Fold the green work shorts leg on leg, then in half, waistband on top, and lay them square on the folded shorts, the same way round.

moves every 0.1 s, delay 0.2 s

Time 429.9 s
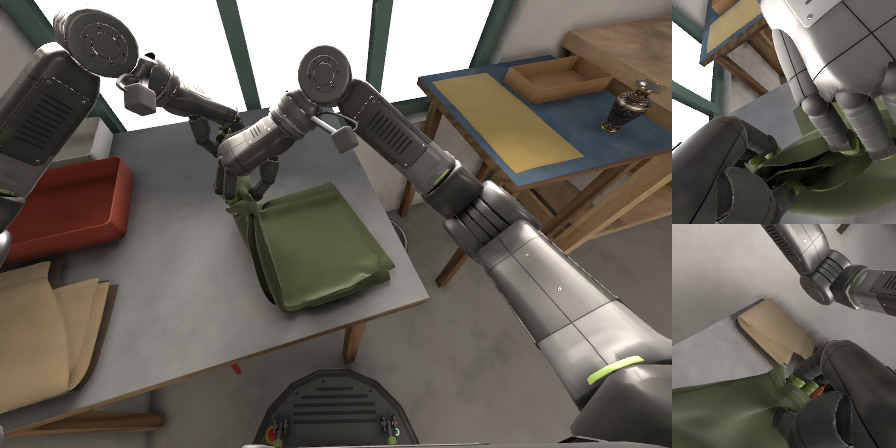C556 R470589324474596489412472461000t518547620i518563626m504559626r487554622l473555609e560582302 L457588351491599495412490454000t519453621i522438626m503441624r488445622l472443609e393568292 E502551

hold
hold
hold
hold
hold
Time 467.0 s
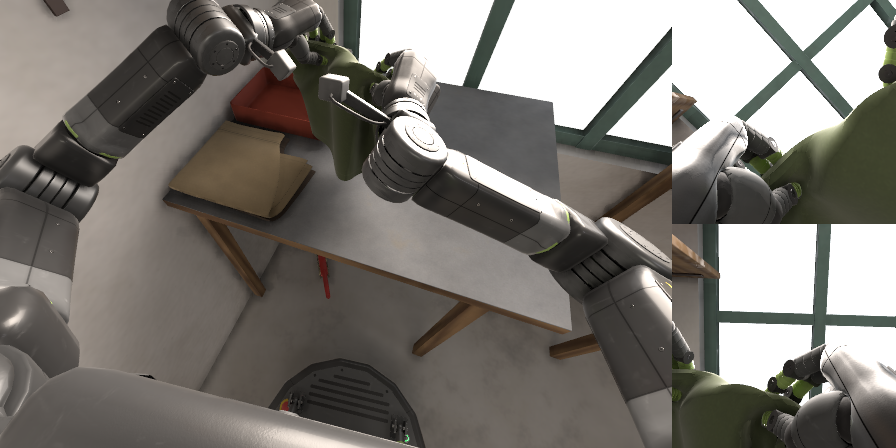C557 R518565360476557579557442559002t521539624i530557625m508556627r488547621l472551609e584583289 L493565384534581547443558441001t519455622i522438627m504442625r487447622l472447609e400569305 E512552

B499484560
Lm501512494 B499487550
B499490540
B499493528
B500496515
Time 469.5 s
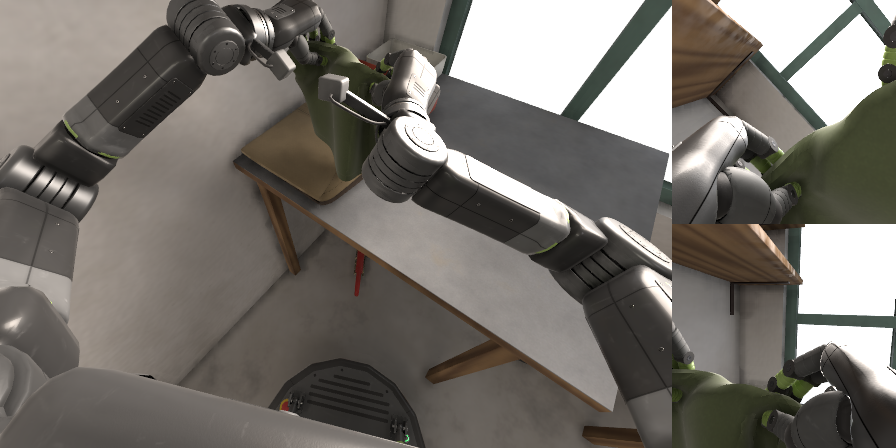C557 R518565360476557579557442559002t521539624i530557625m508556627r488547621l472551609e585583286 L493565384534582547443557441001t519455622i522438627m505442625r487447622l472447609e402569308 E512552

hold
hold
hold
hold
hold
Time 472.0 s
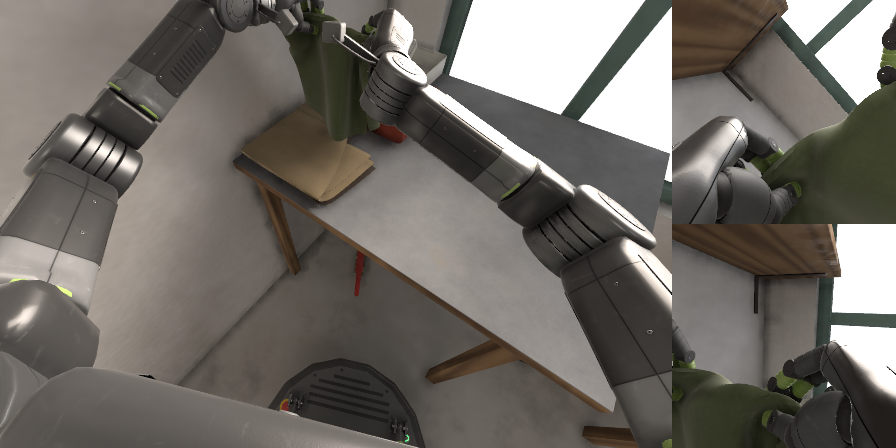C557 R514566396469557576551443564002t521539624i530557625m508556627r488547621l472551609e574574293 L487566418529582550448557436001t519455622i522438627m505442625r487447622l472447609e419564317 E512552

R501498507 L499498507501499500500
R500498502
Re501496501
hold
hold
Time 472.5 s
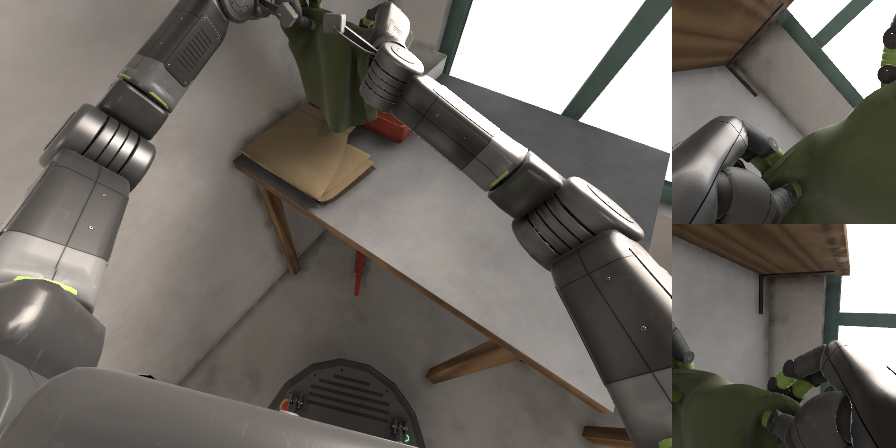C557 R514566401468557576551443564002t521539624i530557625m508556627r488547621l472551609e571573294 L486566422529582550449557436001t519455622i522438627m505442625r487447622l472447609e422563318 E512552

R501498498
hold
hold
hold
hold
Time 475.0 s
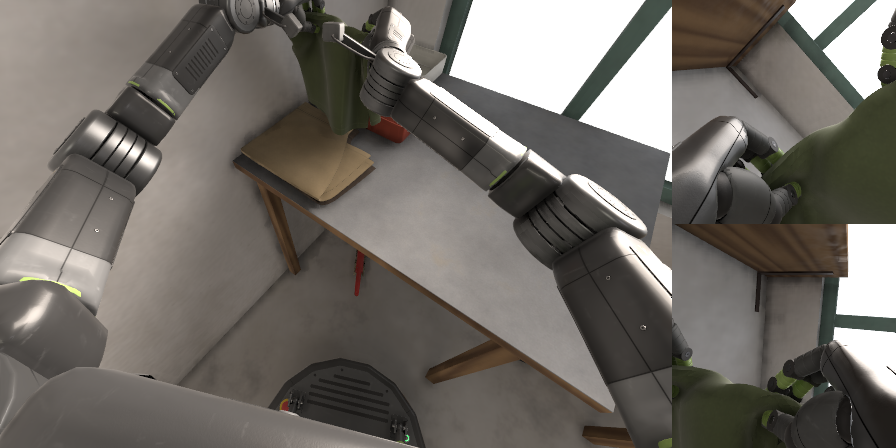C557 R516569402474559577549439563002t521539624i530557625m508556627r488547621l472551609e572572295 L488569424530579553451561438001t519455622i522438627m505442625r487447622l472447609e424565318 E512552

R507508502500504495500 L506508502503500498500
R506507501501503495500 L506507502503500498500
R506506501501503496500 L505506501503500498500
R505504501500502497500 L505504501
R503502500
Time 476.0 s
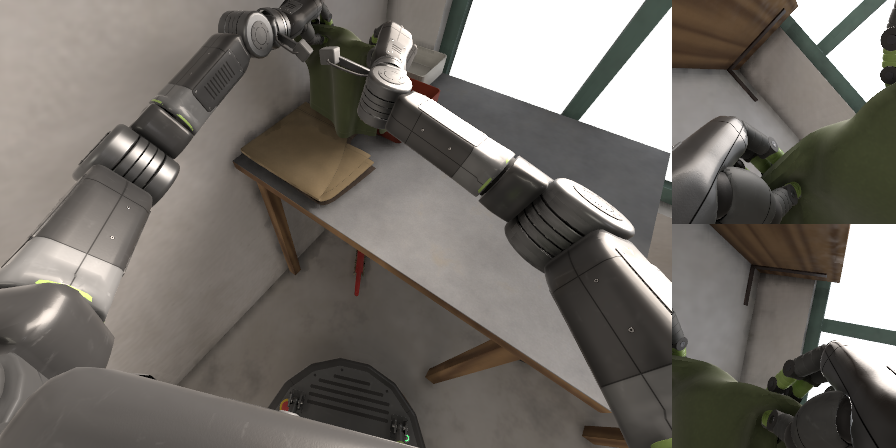C557 R520575405487560579546433559002t521540624i530557625m508556627r488547621l472551609e569574295 L492575427534574558454567442001t519455622i522438627m505442625r487447622l472447609e427570318 E512552

hold
L501497497
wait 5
R504498502501500499500 L503498502501500499500
R506499506502500498500 L506499505502500498500
R509500509503500498500 L510499509503500498500
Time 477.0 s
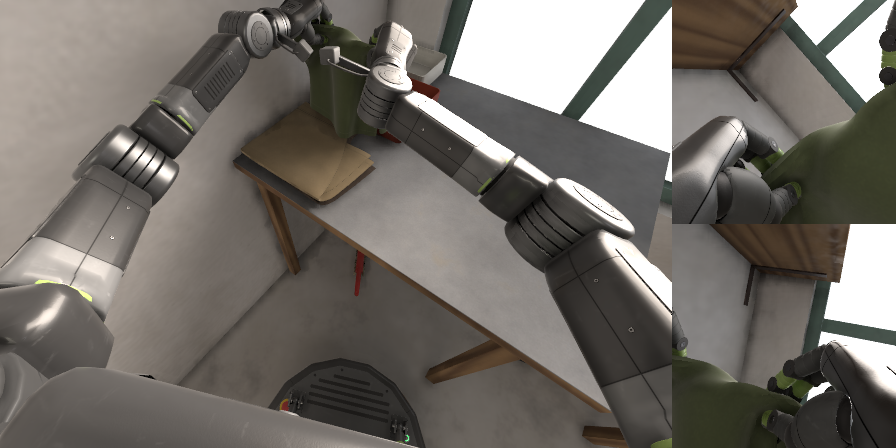C557 R520575405487560579546433559002t521540624i530557625m508556627r488547621l472551609e569574295 L492575427534574558454567442001t519455622i522438627m505442625r487447622l472447609e427570318 E512552

R510500510504500498500 L511499510503500498500
R510500510504500498500 L510499510503500498500
R509499508503500498500 L508499507503499498500
R505499504 L505498503
L502497500502500499500
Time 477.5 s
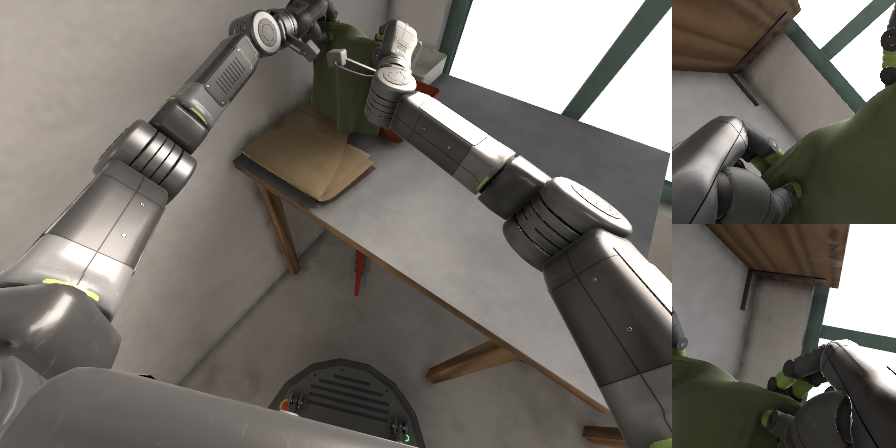C557 R524576409489557581544429556002t521540624i530557625m508556627r488547621l472551609e568573295 L496575431537571560456570444001t519455622i522438627m505442625r487447622l472447609e434569320 E512552

hold
R501498498
hold
hold
hold
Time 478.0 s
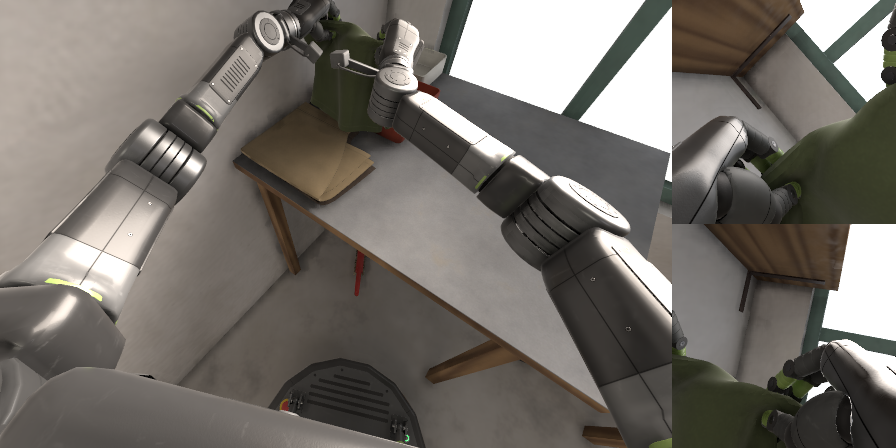C557 R525576411490556582543428555002t521540624i530557625m508556627r488547621l472551609e568573295 L497575433538569562457572446001t519455622i522438627m505442625r487447622l472447609e437569320 E512552

L501498497
R499499496 L499499495
R496500492 L496500491e487501498
R492502487e502503498 L492502486
R490503484501500500500e502504498 L490503483
R488505482501500499500 L488505480501500499500
R487507481501500499500 L487506479
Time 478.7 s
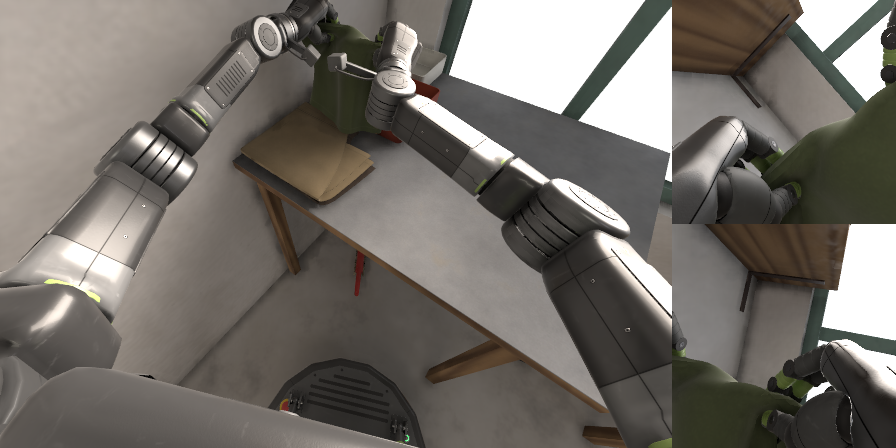C557 R523577408490556582543428555002t521540624i530557625m508556627r488547621l472551609e569575294 L495576430537569562457572446001t519455622i522438627m505442625r487447622l472447609e430571318 E512552

R486508479501500499500 L486508478501500499500
R485509479502500499500 L486508478502500499500
R484510478502500499500 L485509477502500498500
R484512478502500498500 L485511477502500498500
R484512479502499498500e497510496 L484512478502500498500
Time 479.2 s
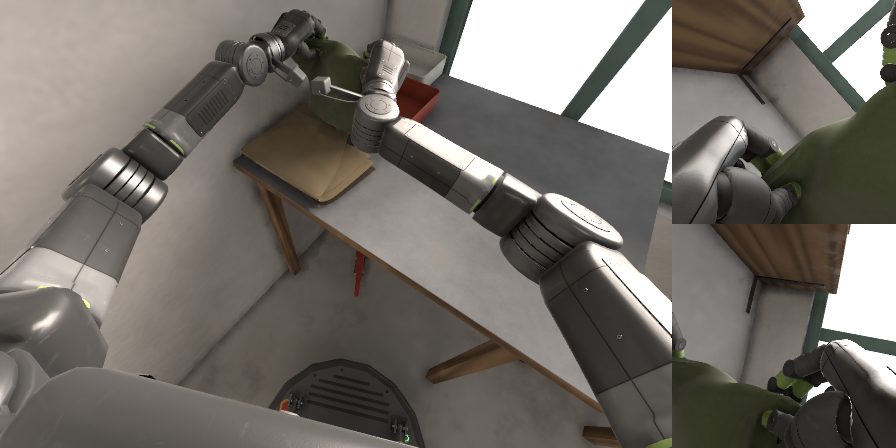C557 R517580400491555583542426553002t521540624i530557625m508556627r488547621l472551609e569579293 L489580422538567563458574447001t519455622i522438627m505442625r487447622l472447609e420577313 E512552

R484513480502499497500e497509497 L485514479502500498500
R485514481502499497500e496509496 L485514480502500498500
R485515481502499497500e495510496 L487514481502500498500
R487513483502499497500 L487513483502500498500
R489513485502499497500 L489513484502500498500
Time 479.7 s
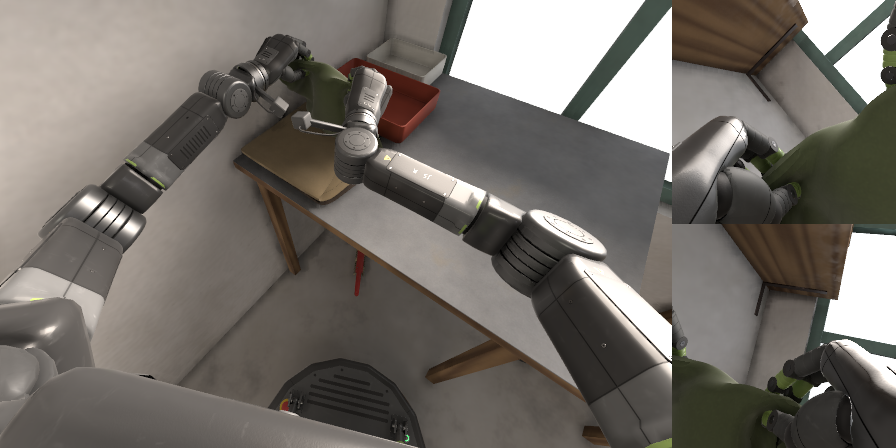C557 R509587391492553585538423551002t521540624i530557625m508556627r488547621l472551609e568585291 L481587412540564565461577449001t519455622i522438627m505442625r487447622l472447609e410586304 E512552

R491511487502499497500 L490512486502500498500
R492510489501499497500 L493510488502500498500
R494507491501499498500 L495507491
R497503495 L498502495
hold
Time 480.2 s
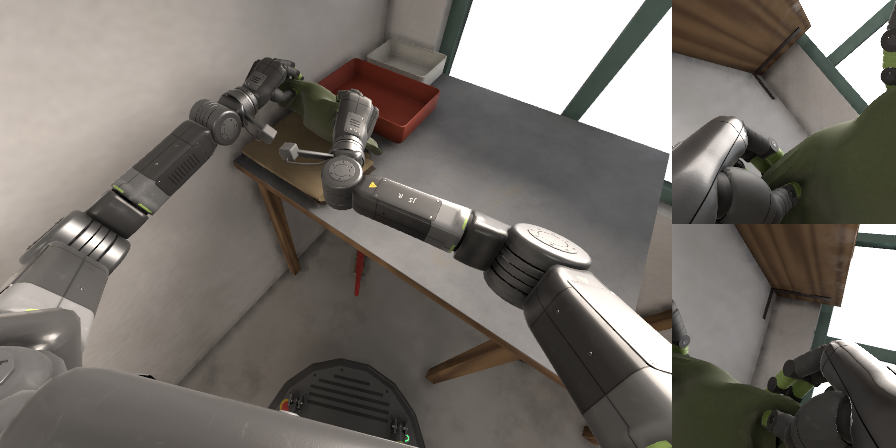C557 R503594384493550586533420550002t521540624i530557625m508556627r488547621l472551609e566590288 L475594406542560568463580452001t519455622i522438627m505442625r487447622l472447609e403592296 E512552

hold
hold
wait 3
L500499499
hold
hold
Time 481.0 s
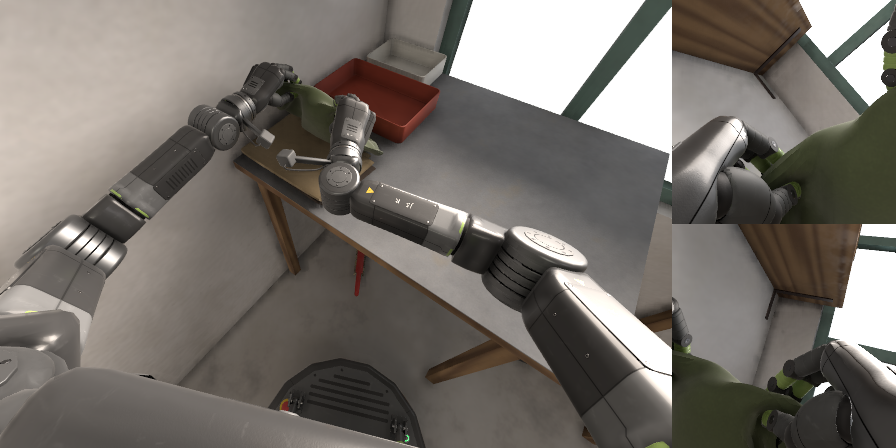C557 R502595383493550586532419549002t521540624i530557625m508556627r488547621l472551609e566590288 L474595405542560568463580452001t519455622i522438627m505442625r487447622l472447609e403591296 E512552

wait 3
R499502497500499499500 L499501496501500500500
R496506494500498498500 L496505493
R494510491500498497500 L494509491501500499500
R493511489500498496500 L493510490
R491513488500497496500 L492513488
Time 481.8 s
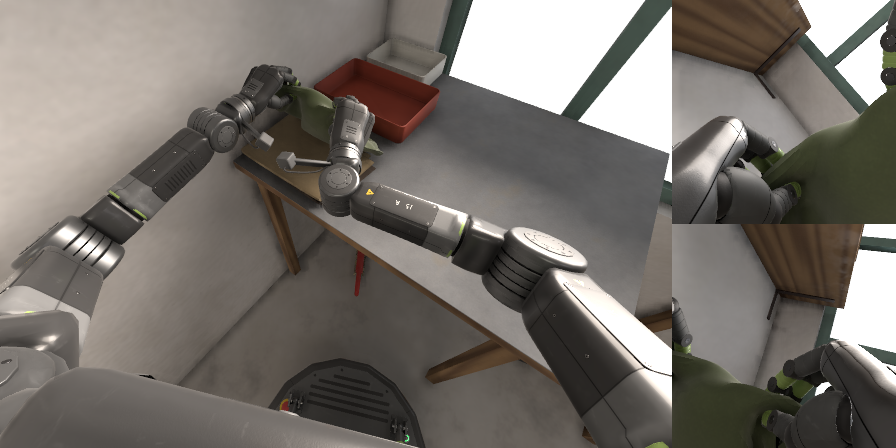C557 R502596382493550586531419550002t521540624i530557625m508556627r488547621l472551609e566590288 L473596404542560568463580452001t519455622i522438627m505442625r487447622l472447609e401591295 E512552

R491514488500497496500 L491514487501499499500
R491514488500497496500 L490515487501499498500
R490515487500497495500e498503498 L491515487
R490513488500497495500 L491513488
R491512489499497496500 L492512488500500499500
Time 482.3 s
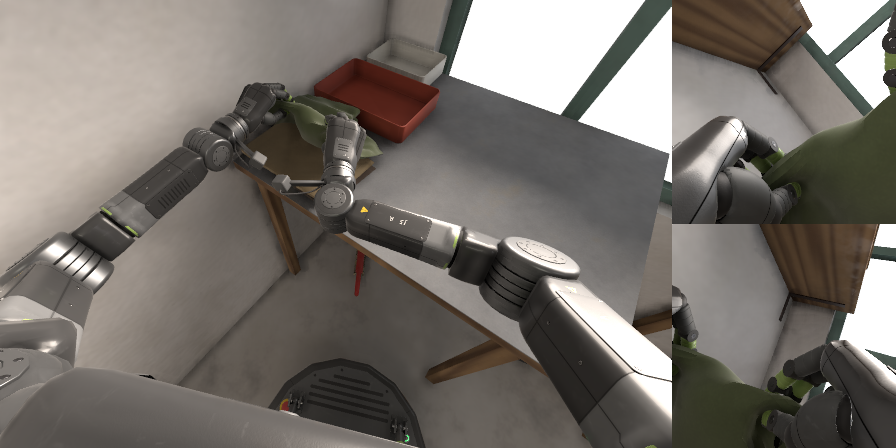C557 R497604377493551586522417551002t521540624i530557625m508556627r488547621l472551609e565594286 L468604399543558569466581453001t519455622i522438627m505442625r487447622l472447609e397594289 E512552

R493510491499498497500 L493510490
R495508492499498497500 L495508492
R497504495500499498500
R499501497 L499501497
hold
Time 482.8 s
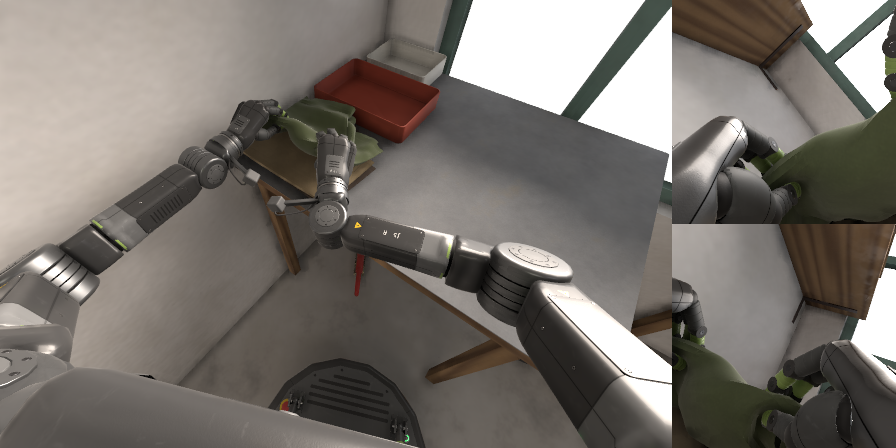C557 R493609373493552585515416553002t521540624i530557625m508556627r488547621l472551609e564595285 L465610395544558569467582453001t519455622i522438627m505442625r487446622l472447609e394594285 E512552

hold
hold
R500502497500500499500 L500502497
R498506496500499498500 L498505496
R496510494499499497500 L497510494500500499500
R495511493499499497500 L496510494500501499500
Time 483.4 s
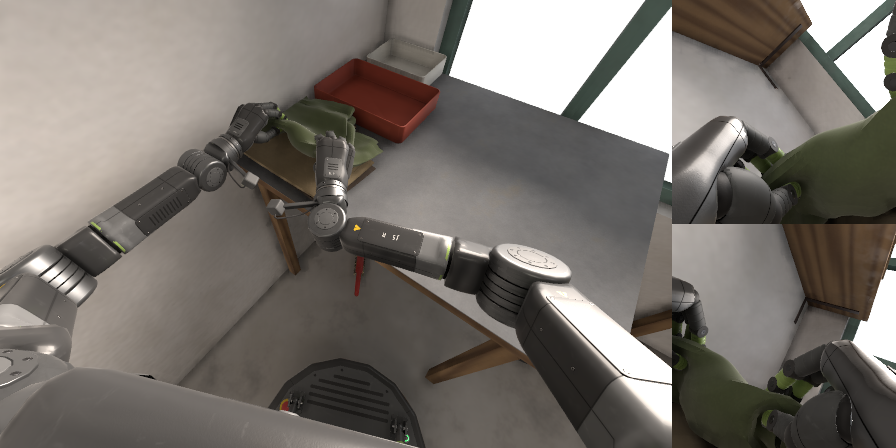C557 R493610372493552585514416553002t521540624i530557625m508556627r488547621l472551609e564596285 L464611394544558569467582453001t519455622i522438627m505442625r487446622l472447609e393594285 E512552

R494512491499499496500 L495513492500502499500
R493512490499499495500 L494512492
R492512489498500495500e493502499 L494513492500502500500
R491512488498500495500e491502499 L495512492499503499500
R491511488498500495500 L494510492500503499500
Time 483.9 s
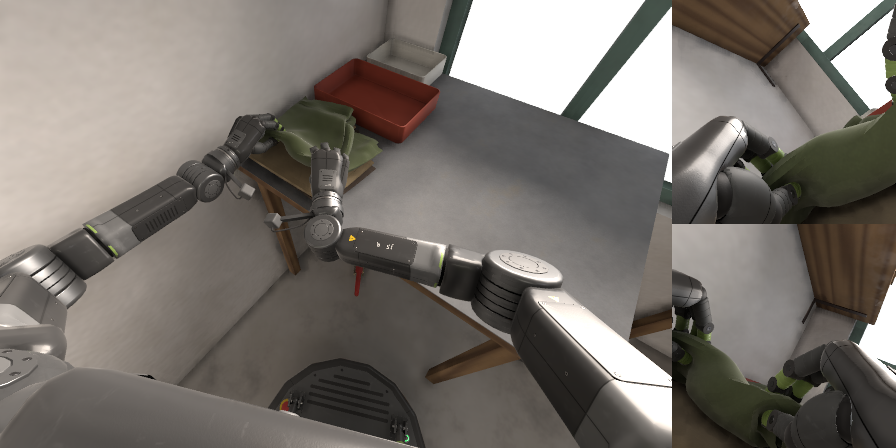C557 R490616369495554584508416554002t521540624i530557625m508556627r488547621l472551609e562598284 L462616392546557568467582454001t519455622i522438627m505442625r487446622l472447609e391592284 E512552

R491510489498500496500e490509494 L494509491500503500500
R492508490499501496500e490511492 L495508492500503500500
R493506491499501497500e490511492 L496506494499503500500
R496502493e494506495 L498503496
L499501497r501507497
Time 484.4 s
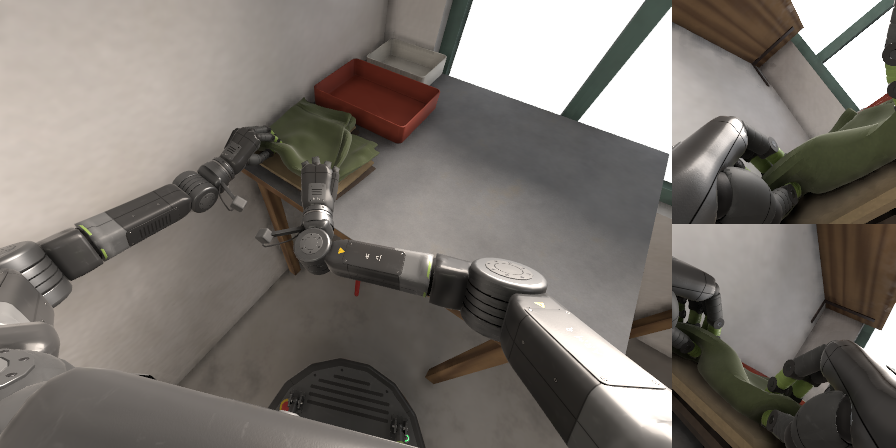C557 R486622365500557582502418557002t522540624i530557625m508556627r487547621l472551609e558601282 L459622388549557566465582455001t519455622i522438627m505442625r487446623l472447609e389589284 E512552

L500500498500500500500
hold
Lr501507497
hold
R500499499t499536480i490482492m497485492r501498499 L501498499t501472484i497526489m500511495r501506497l500499500
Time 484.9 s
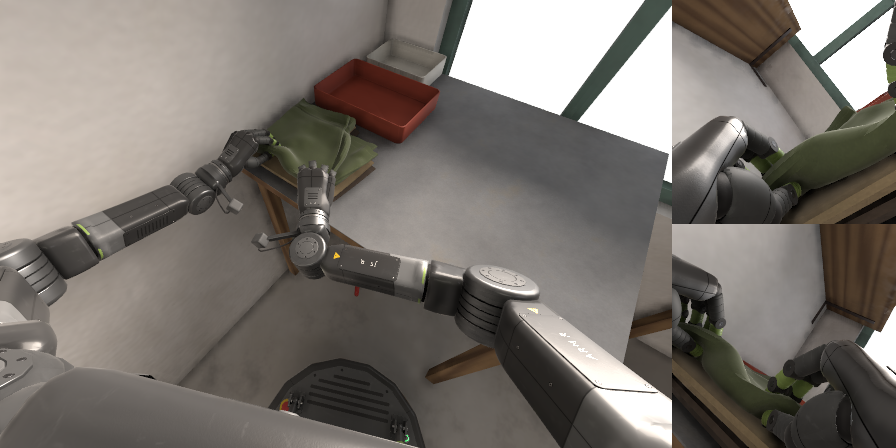C557 R485623363502557582501418557002t522540624i530557625m508556627r487548621l472551609e557602281 L458623387551557564464582455001t519455622i522438627m505442625r487446622l472447609e388588285 E512552

R500497500t497522491i490488496m497491495r500503500l500504500 L501497500t498485493i498518493m499507497r501502498l500497500
R500496501t494502499i492497499m497500498r500508500l500508500 L502495501t496504501i497506498m499501499r501496499l499494500
R501494501t495494500i496501499m497504498r500508500l500510500 L502494501t494510503i496502499m499499500r500494499l500493500
R502494501t496494500i498501499m497505498r500511500l500506500 L502493501t495513503i498500499m500496500r500491500l500493500
R502493502t497492500i498504499m498507499r500511501l500507500 L502493501t495512501i499498499m500495500l500493500
R502494502m499504500r500507501 L502493501t497509500i499497499l500495500
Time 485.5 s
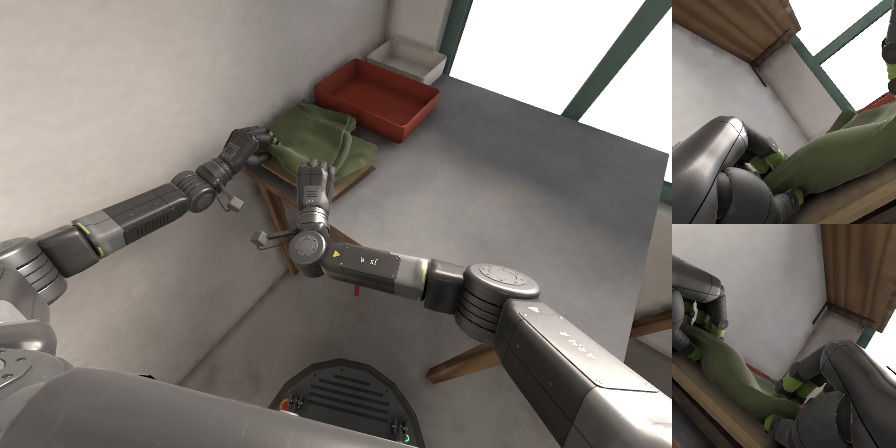C557 R484622364501557582501418557008t516535624i522559625m505558625r488555621l472560609e557602281 L459622388551558564465582455008t517463624i521440626m504441625r487442621l472440609e388587285 E512552

R501495501t499492499i500505500m500505500r500506501l500507500 L502494500t498509500i500496500m500496500r500497500l500495500
R500496499t500496500i501505501m501504501r500504500l500505500 L501495499t499507499i501496500r500497500l501496500
R497496497t501497500i501505500m500505500r500505500l500505500 L499496496t500507499i501495500m500496500r500496500l500495500
R495495494t501497500i500505500m500505500r500505500l500505500 L497496494t500507499i500495500m500495500r500495500l500495500
R494495492t501497500i500505500m500504500r500504500l500505500 L495496492t501506500i500495500m500495500r500495500l500495500
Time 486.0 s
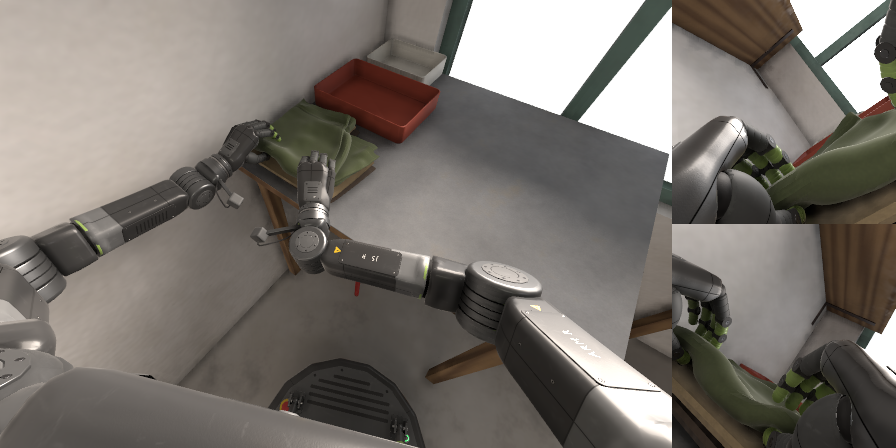C557 R485620365501557582501418557025t514526624i521565625m504566625r488566622l472568609e557601281 L459620389551557564465582455026t513476624i521435625m504435625r487434622l473432609e388587285 E512552

R493496491t500496500i500505500m500504500r500504500l500505500 L494496490t501507500i500494500m500494500r500494500l500494500
R492496490t500496500i500504500m500504500r500504500l500504500 L494496489t501506500
R490495488t500495500i500505500m500505500r500505500l500505500 L492495488t501507500i500494500m500494500r500495500l500494500
R490494487t500496500i500504500m500505500r500504500l500504500 L492494487t501506500r500496500
R490494487t500496500i500504500m500504500r500504500l500504500 L491494486t501503501i500495500m500495500r500495500l500495500
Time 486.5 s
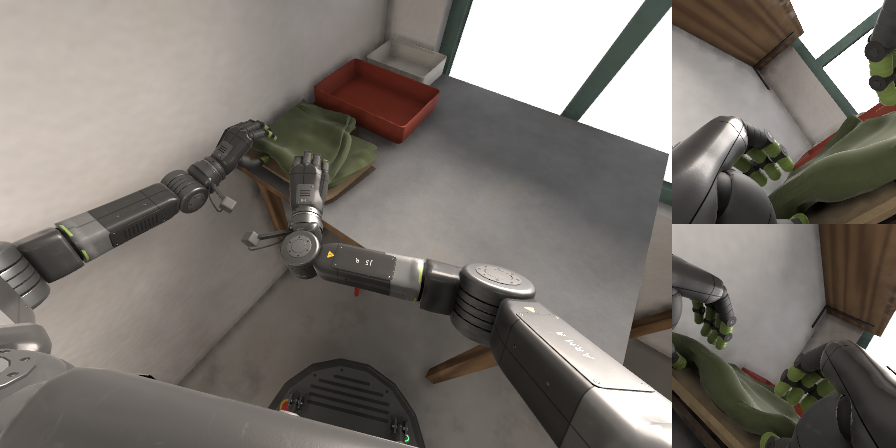C557 R480618360501557582501418557038t515520624i521573625m504573625r487574622l472576609e555602281 L456618384551557564465582455044t514485624i521426625m504426625r487426622l472424609e384585281 E512552

R490494487t500496500i500504500m500504500r500504500l500504500 L491493487t500499501r500496500
R490494487t500496500m500503500e491499500 L491493486m500497500
R490494486 L491494486i500499500l500499500
R490494486i500501500r500501500 L491493486
R491494486 L491494486
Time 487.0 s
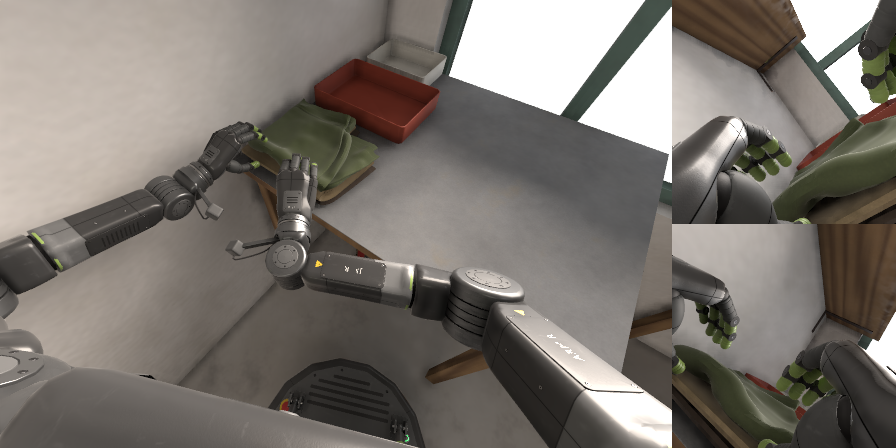C557 R475616355501557582501418557049t515515624i521578625m504579625r487579622l472581609e552603280 L451616378551557564465582455050t515486625i521421625m504421625r487421622l472419609e379581276 E512552

R491493487 L491493487
R492493488 L492493488
R493494489 L494493489
R495494491 L495493491
R497495494 L497495493
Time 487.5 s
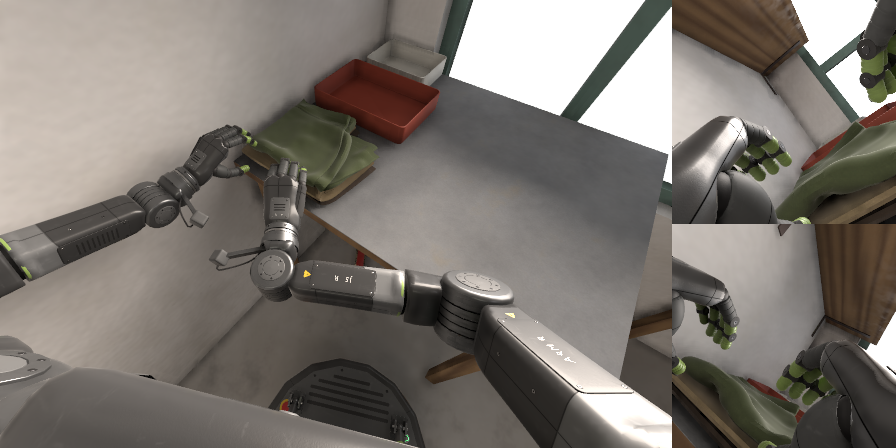C557 R471613349501557582501418557050t515514624i521579625m504579625r487579622l472581609e548604279 L447613372551557564465582455050t515486625i521421625m504420625r487421622l472418609e375576271 E512552

R498496496
hold
hold
hold
hold
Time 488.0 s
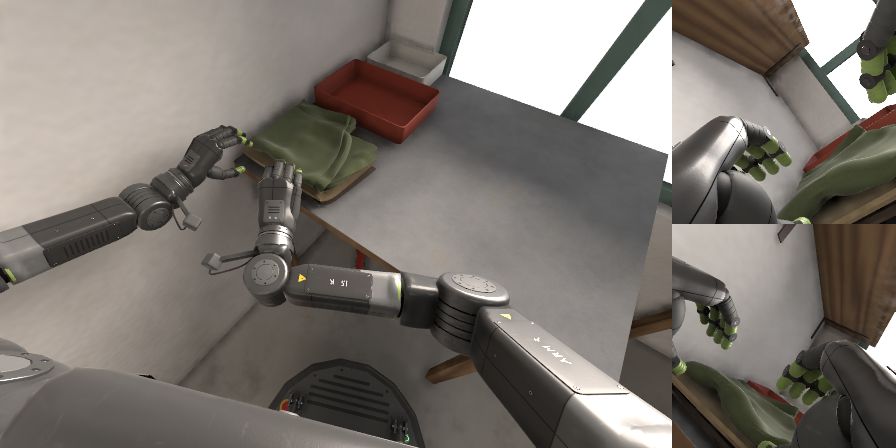C557 R470612347501557582501418557050t515514624i521579625m504579625r487579622l472581609e547604279 L446612371551557564465582455050t515486625i521421625m504420625r487421622l472418609e374574270 E512552

hold
R501500500
hold
R501500500
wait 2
Lt505498500i500496500
Lt530482498i501480498m500488502r500495500l500499500
Lt550460486i503460491m500462499r499483500l497492498
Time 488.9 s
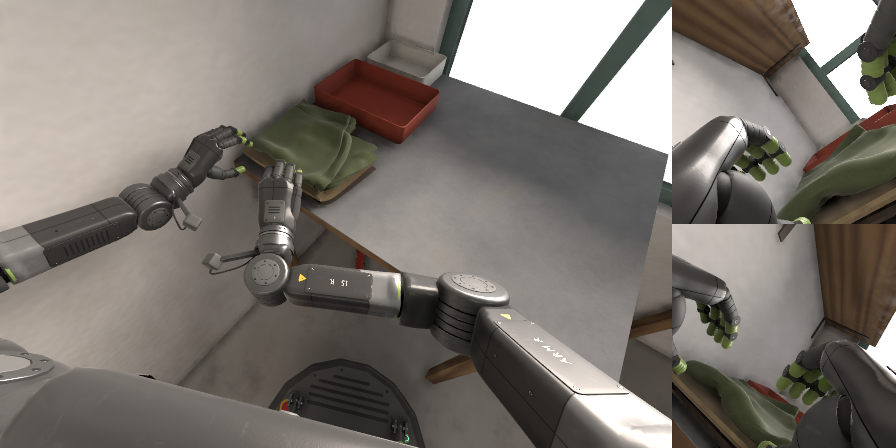C557 R470612347501557582501418557050t515514624i521579625m504579625r487579622l472581609e547604279 L446612371551557564465582455050t516486625i521420625m504420625r487421622l472418609e374574270 E512552

Lt549439468i505446477m500441487r497460494l493478492
Lt521431455i504456475m501443477r496447482l490469484
Lt490443461i502478484m501463478r497459481l492473484
Lt487470477i501492492m501485488r498479486l495482486
Lt487488492i501496495m500494494r499490491l497489490
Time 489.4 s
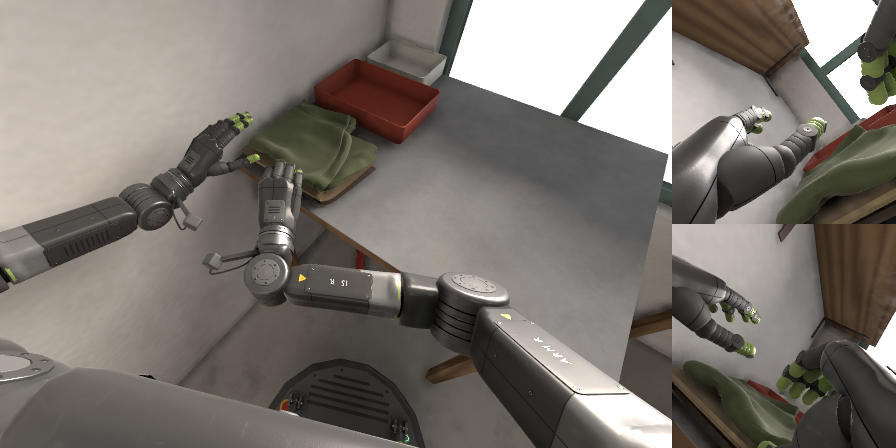C557 R470612347501557582501418557050t515514624i521579625m504579625r487579622l472581609e547604279 L446612371551557564465582455037t570409582i526360601m504353608r484367608l463389596e374574270 E512552

Lt494497499l498493493
Rt505502501i500504500m500501500 Li500498498r500495496
Rt529516499i501520498m500513502r500505500l500501500 Lr500497497
Rt550539487i503540491m500538499r499517500l497508498
Rt550559469i505554477m500559488r497540494l493520494
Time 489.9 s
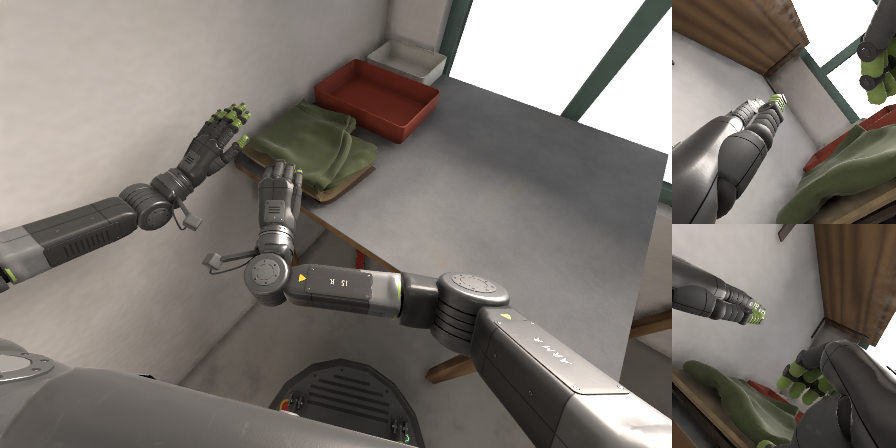C557 R470612347501557582501418557050t517515625i521581625m504580625r487580622l472581609e547604279 L446612371551557564465582455030t556396575i527357597m504347602r483356599l460377585e374574270 E512552

Rt523569456i504544475m501557478r496553482l489534482
Rt494557460i502522484m501537478r497541481l491530481
Rt484533477i501508492r498521487l495520484
Ri501504495m500506493r499510491l498508492
Rt492504498r499507493l499505495
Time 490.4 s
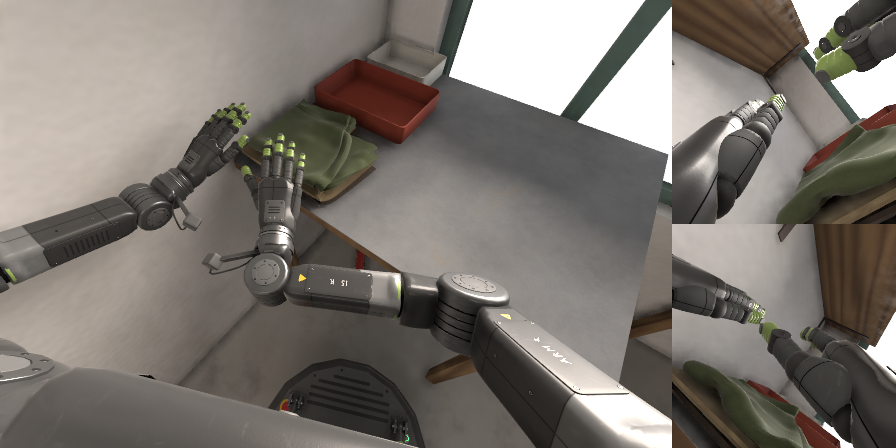C557 R470612347501557582501418557034t567596578i526640601m504650606r483636606l462616592e547604279 L446612371551557564465582455029t555396575i527357597m504347602r483355597l460377585e374574270 E512552

R503500500498500500500 L502500500499500501500
R506502501496500500500 L503501500497500503500
R509504502493500500500r500501499 L506503500495500504500
R511505502491500500500e507498503 L507505500493500506500
R512506502490500500500 L509506501492500506500
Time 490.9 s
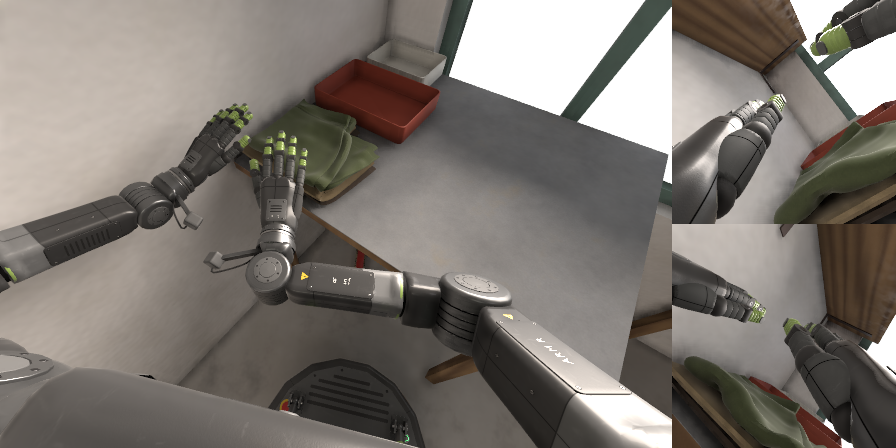C557 R471613348501560580501420560030t555604574i527644596m504653602r482644598l460623585e548604279 L446613371549560563463580453029t555396575i527357597m504347602r483355597l460377585e374574271 E512552

R513507503489500500500 L509507501491500507500
R512509503488500500500 L510508501490500508500
R512510503486500500500e508497503 L509509501490500509500
R511511503486500500500e508491508 L509510501489500509500
R511511503486500501500e508486512 L508512501489500509500
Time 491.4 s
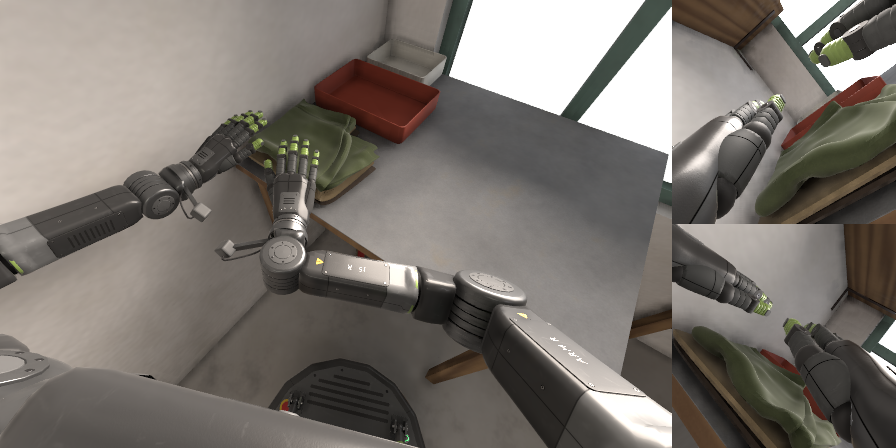C557 R477618349501576565501435576030t555604574i527644596m504653601r482645597l460623585e554604280 L450618371540576551453565441029t555396575i527357597m504347602r483355597l460377585e375575273 E512552

R510513503485500501500e507484513 L507513501488500509500e506505510
R507514502485500500500e504487511 L505513501488500509500e507506510
R505514501487500500500e500493506 L504513500490500508500e507505509
R503514500490500500500 L503514500493500506500
R502514500494500500500 L501515499496500504500
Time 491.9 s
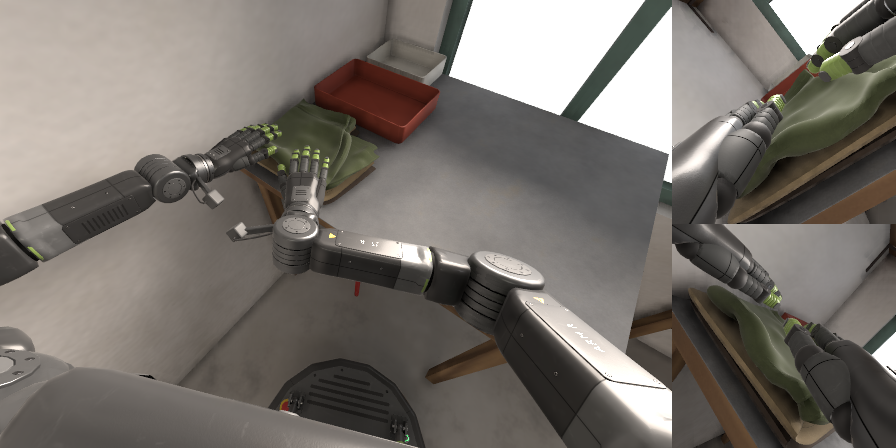C557 R480625349501588547501453588030t555604574i527644596m504653601r482645597l460623585e557598284 L452625372529588537445547431029t555396575i527357597m504347602r483355597l460377585e378577277 E512552

R501514499497500500500 L501514499498500502500
R501514498498500500500 L500513499498500502500
R501513498498500500500 L501513499
R501512499 L502512499499500501500
R500510499499500500500 L501511499499500501500
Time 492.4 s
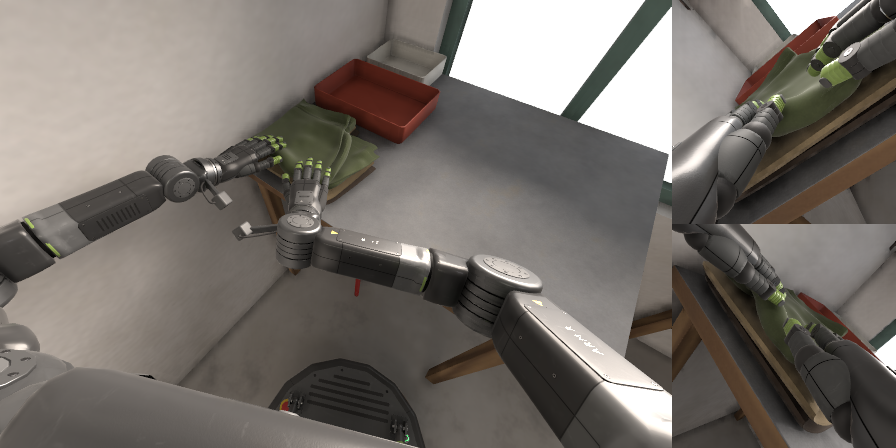C557 R481633349501592539501461592030t555604574i527644596m504653601r482645597l460623585e556599283 L452632372524592531443539428029t555396575i527357597m504347602r483355597l460377585e380579279 E512552

R501507499 L501507499
R501503499 Ll500501500
R501500499 L501500499
hold
hold
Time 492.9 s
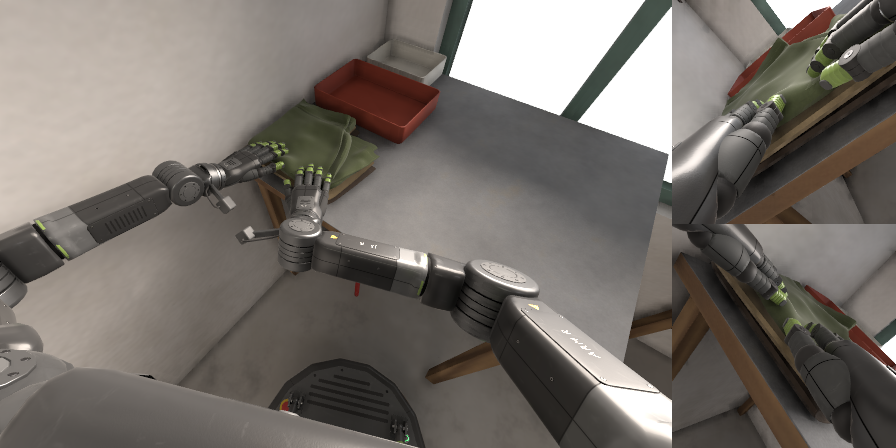C557 R481637349501592538501462592030t555604574i527644596m504654601r482645597l460623585e556601282 L452636372523593530442538427030t555396575i526357597m504347602r483355597l460377585e382581280 E512552

Ll500500501
hold
L501500499
hold
Li501500499l500501501
hold
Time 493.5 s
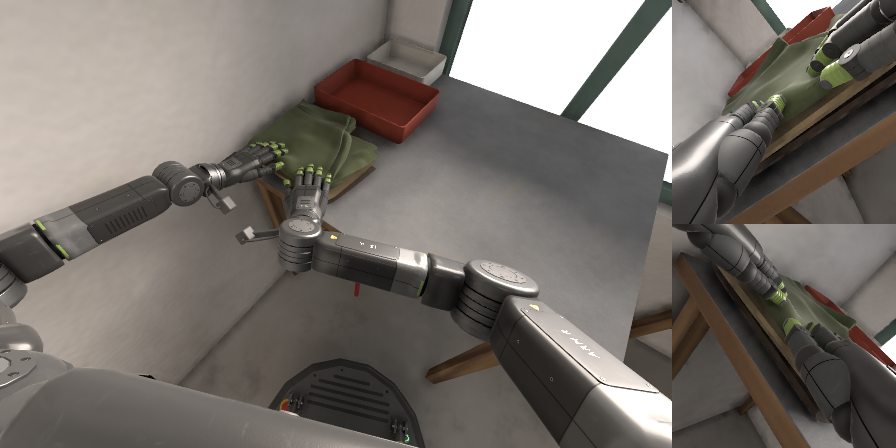C557 R481637349501592538501462592030t555604574i527644596m504654601r482645597l460623585e556601282 L452637372523593530443538428030t555396575i526357597m504347602r483355597l460377585e382581280 E512552

hold
hold
R501500499 L501500499i500500501
R501501499 L501501499
R501502499 L501502499
R501502500i500500501 L501502499
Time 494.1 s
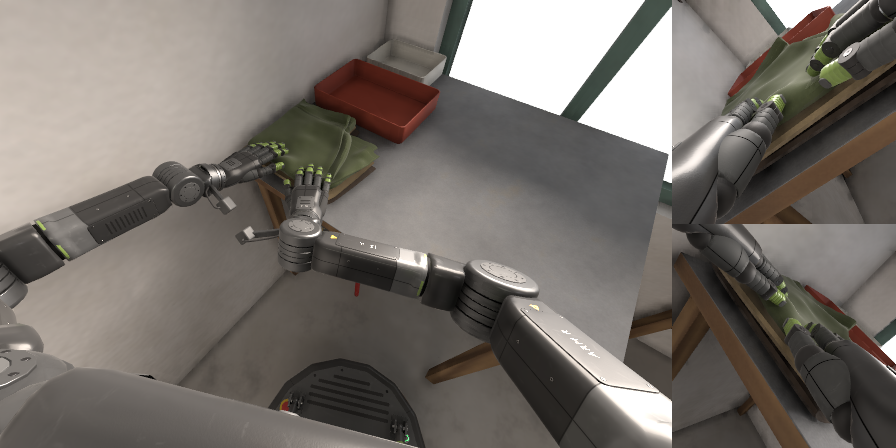C557 R481637349501592538501462592030t555604574i527644596m504654601r482645597l460623585e556601282 L452637372523593530443538428030t555396575i527356596m504347602r483355597l460377585e382581280 E512552

L501502499i499501501
R501500500499500501500m500499501
R501495500i499498502m500499502
R502490500e502494505 Lm500501501
R503485502499499500500i499499500e504491508 Lr499500501
